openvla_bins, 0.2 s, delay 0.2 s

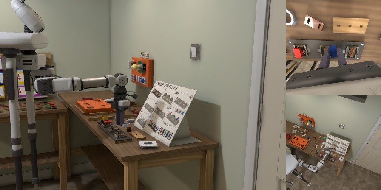R -121 141 1649, -2 98 18, 62 15 -77, 23. Base. Camera 1348, 1 -99 -17

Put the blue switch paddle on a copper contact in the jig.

129 133 111 127 138 130 44 128 128 128
